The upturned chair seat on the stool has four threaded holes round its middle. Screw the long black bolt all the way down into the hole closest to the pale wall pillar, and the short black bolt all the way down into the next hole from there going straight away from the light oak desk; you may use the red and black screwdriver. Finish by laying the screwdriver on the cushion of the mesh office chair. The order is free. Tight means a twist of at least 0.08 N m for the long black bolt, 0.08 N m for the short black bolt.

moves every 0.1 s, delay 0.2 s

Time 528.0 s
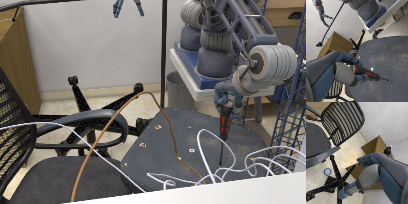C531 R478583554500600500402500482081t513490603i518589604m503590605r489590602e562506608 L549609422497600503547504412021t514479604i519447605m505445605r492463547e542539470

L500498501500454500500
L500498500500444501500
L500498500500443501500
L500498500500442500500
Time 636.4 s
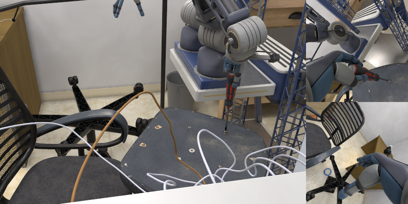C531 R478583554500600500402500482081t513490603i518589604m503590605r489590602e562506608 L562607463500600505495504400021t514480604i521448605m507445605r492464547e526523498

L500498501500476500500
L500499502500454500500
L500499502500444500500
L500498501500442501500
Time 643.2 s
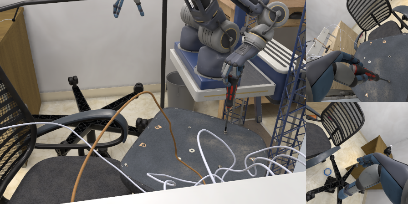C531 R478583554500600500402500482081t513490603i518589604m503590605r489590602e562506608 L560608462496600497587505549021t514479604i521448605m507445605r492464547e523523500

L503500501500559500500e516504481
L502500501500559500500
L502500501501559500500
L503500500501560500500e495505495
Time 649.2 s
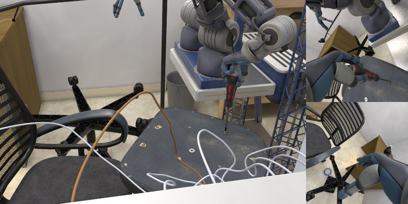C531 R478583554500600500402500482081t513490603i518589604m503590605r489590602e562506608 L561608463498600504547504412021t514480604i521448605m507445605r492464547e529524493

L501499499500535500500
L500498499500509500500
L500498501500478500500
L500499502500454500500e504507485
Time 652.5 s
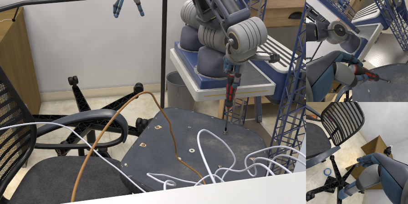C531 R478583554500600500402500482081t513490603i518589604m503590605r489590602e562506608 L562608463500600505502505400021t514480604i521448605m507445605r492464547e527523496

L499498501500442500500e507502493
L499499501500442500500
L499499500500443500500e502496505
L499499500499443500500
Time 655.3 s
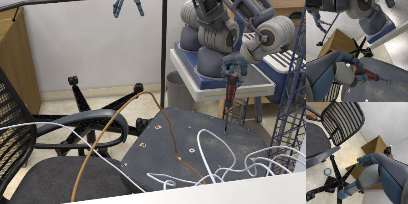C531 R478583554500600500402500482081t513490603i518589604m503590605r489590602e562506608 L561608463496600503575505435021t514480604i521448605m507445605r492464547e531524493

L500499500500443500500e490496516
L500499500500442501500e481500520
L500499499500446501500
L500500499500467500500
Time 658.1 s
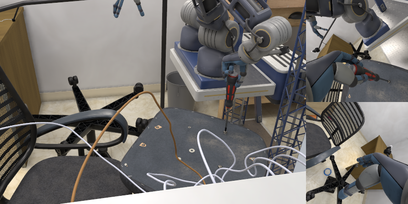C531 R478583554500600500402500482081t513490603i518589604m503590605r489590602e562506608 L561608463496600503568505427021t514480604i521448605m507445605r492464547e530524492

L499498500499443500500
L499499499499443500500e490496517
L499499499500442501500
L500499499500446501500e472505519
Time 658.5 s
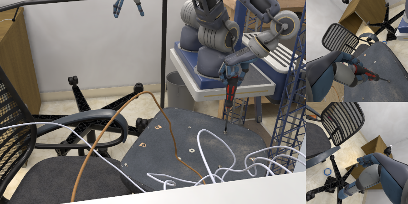C531 R478583554500600500402500482081t513490603i518589604m503590605r489590602e562506608 L560608463496600499600504505021t514480604i521448605m507445605r492464547e529522497

L501500500500467500500
L501501501500493500500
L501501501500523500500
L501501501500547500500e527495482
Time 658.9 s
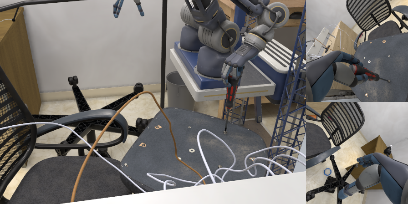C531 R478583554500600500402500482081t513490603i518589604m503590605r489590602e562506608 L560608462496600497585505552021t514480604i521448605m507445605r492464547e521523502

L502500501500557500500
L502500501500559500500e514504480
L502500501500559500500
L502500501501559500500
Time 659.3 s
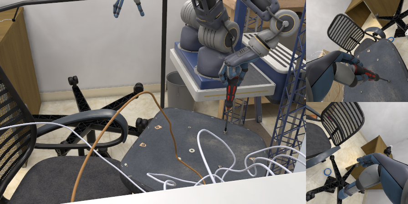C531 R478583554500600500402500482081t513490603i518589604m503590605r489590602e562506608 L560608463496600500598504479021t514480604i521448605m507445605r492464547e530523495

L503500500501559500500e494506495
L503501500500559500500
L502501500500559500500
L502500499500554500500
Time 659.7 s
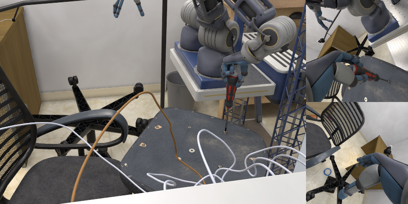C531 R478583554500600500402500482081t513490603i518589604m503590605r489590602e562506608 L561608463498600504546504411021t514480604i521448605m507445605r492464547e529524493

L501499499501534500500
L500498500500509500500
L500498501500478500500
L500499501500454500500e504507485
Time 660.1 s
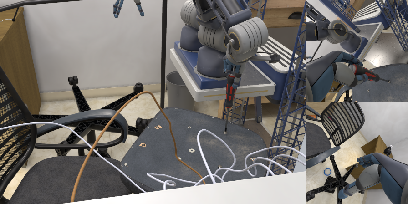C531 R478583554500600500402500482081t513490603i518589604m503590605r489590602e562506608 L562608463500600505498505400021t514480604i521448605m507445605r492464547e527523497

L500499501500444500500
L500498501500442501500
L500499501500442501500e507497498
L499499501500442500500
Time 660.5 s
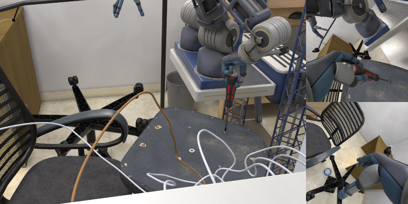C531 R478583554500600500402500482081t513490603i518589604m503590605r489590602e562506608 L561608463497600503568505427021t514480604i521448605m507445605r492464547e530524492

L499499500500442500500e497494512
L499499499499443500500
L499499499499443500500e481498520
L500499500500446501500
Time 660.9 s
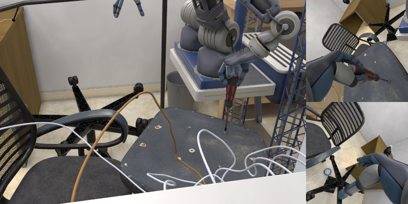C531 R478583554500600500402500482081t513490603i518589604m503590605r489590602e562506608 L560608463496600499600504505021t514480604i521448605m507445605r492464547e529522497

L500500500500467501500
L501501500500493500500
L501501500500523499500e513499489
L501501501500546500500
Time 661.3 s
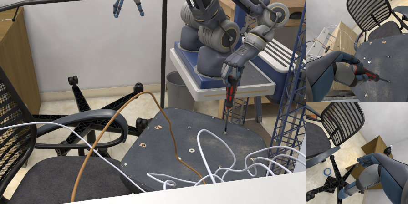C531 R478583554500600500402500482081t513490603i518589604m503590605r489590602e562506608 L560608462496600497585505552021t514480604i521448605m507445605r492464547e522523502

L502500502500557500500e524501478
L503500502500559500500
L502500501500559500500
L502500500500559500500e499507489
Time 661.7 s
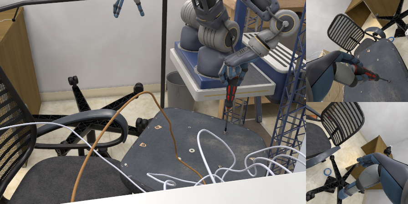C531 R478583554500600500402500482081t513490603i518589604m503590605r489590602e562506608 L561608463496600500598504479021t514480604i521448605m507445605r492464547e530522495

L502500500501559500500
L502501500501559500500
L502500500500559500500
L502500499500555500500
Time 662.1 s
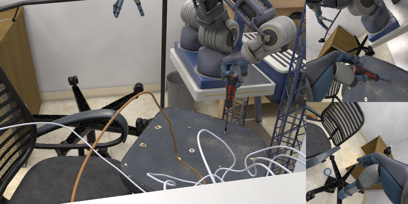C531 R478583554500600500402500482081t513490603i518589604m503590605r489590602e562506608 L561608463498600504546504412021t514480604i521448605m507445605r492464547e529524493

L501500499500535500500
hold
hold
L501499500
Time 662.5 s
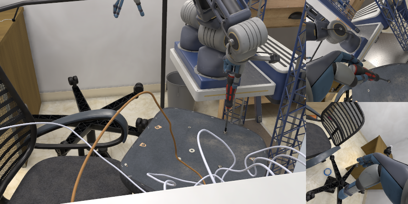C531 R478583554500600500402500482081t513490603i518589604m503590605r489590602e562506608 L562608463500600504496504400021t514480604i521448605m507445605r492464547e527522497

L501498500500496500500
L501498501500476500500e500506491
L500499502500454500500
L500499502500444500500
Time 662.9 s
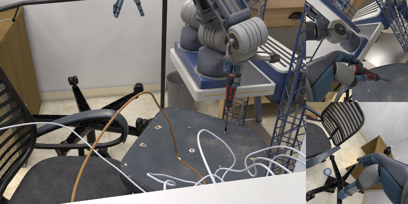C531 R478583554500600500402500482081t513490603i518589604m503590605r489590602e562506608 L562608463499600504511504401021t514480604i521448605m507445605r492464547e527523496

L499498501500442501500
L499499501500442501500
L500499500500442500500e502496505
L499499500500443500500
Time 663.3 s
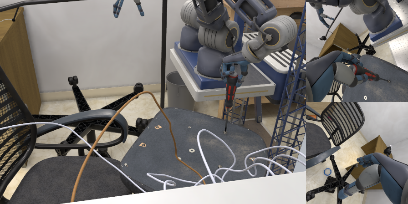C531 R478583554500600500402500482081t513490603i518589604m503590605r489590602e562506608 L561608463496600502582505443021t514480604i521448605m507445605r492464547e531524493

L499499500499443500500e490495517
L500499499499442500500
L500499499500446501500e473504520
L500500500500467501500
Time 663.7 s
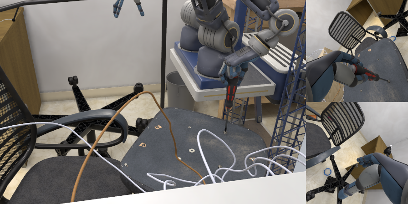C531 R478583554500600500402500482081t513490603i518589604m503590605r489590602e562506608 L560608463496600498596504527021t514480604i521448605m507445605r492464547e526522499

L500501500500493500500
L501501501500523500500
L501501502500546500500e527495481
L502500501500557500500
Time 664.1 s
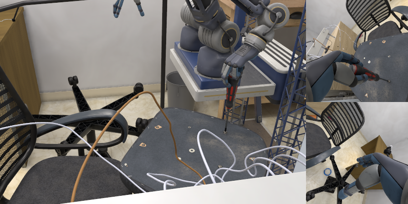C531 R478583554500600500402500482081t513490603i518589604m503590605r489590602e562506608 L560608463496600497591505541021t514480604i521448605m507445605r492464547e524522501

L502500501500559500500e513505479
L503500501500559500500
L503500501500559500500
L502500500501559500500e494506496
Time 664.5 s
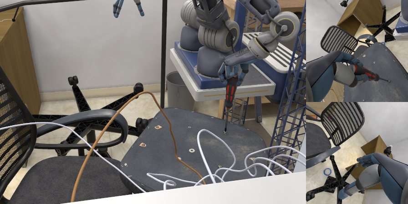C531 R478583554500600500402500482081t513490603i518589604m503590605r489590602e562506608 L561608463496600501591504458021t514480604i521448605m507445605r492464547e531523493

L502500500501558500500
L502500499500558500500
L502500499500554500500
L501499499500534500500
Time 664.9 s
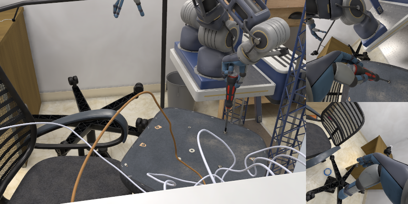C531 R478583554500600500402500482081t513490603i518589604m503590605r489590602e562506608 L562608463498600504526505404021t514480604i521448605m507445605r492464547e528524494

L501498500500508500500
L500498501500478500500
L500499502500454500500e504506485
L500499502500443500500
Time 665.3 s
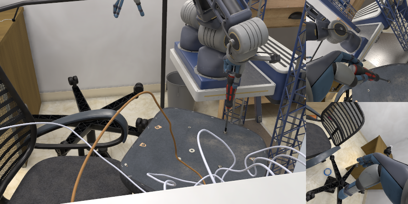C531 R478583554500600500402500482081t513490603i518589604m503590605r489590602e562506608 L561608463499600504510504401021t514480604i521448605m507445605r492464547e528523496

L500499501500442500500
L499499500500442501500e507498499
L499499500499442501500
L499499500499443500500e498494512
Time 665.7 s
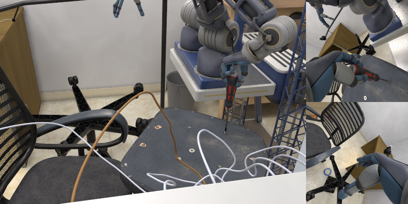C531 R478583554500600500402500482081t513490603i518589604m503590605r489590602e562506608 L561608463496600502582505443021t514480604i521448605m507445605r492464547e531524492

L499498500500443500500
L500499500500442500500e481498520
L500499499500446501500
L500500499500467501500
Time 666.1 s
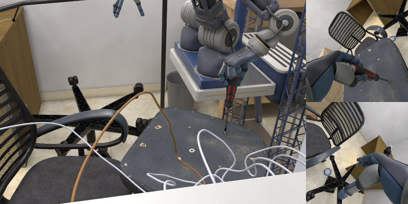C531 R478583554500600500402500482081t513490603i518589604m503590605r489590602e562506608 L560608463496600498596504527021t514480604i521448605m507445605r492464547e527522499

L501501500500493500500e494504501
L501501501500523500500
L501501502500546500500e526496482
R501499500 L502500502500557500500
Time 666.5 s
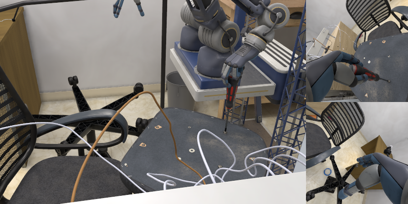C531 R478583554500600500402500482081t513490603i518589604m503590605r489590602e562506608 L560608462496600497591505541021t514480604i521448605m507445605r492464547e524522501

L502500501500559500500e513505479
L502500501500559500500
L503500501500559500500
L503500500500559500500e494506496
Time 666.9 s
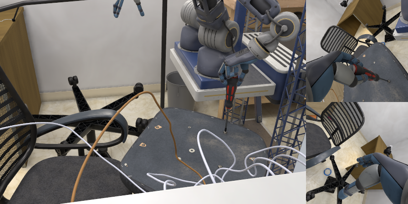C531 R478583554500600500402500482081t513490603i518589604m503590605r489590602e562506608 L561608463496600501591504458021t514480604i521448605m507445605r492464547e531523493

L502500499501558500500
L501500499501558500500
R501499501 L502500499500555500500
L501500500500534500500
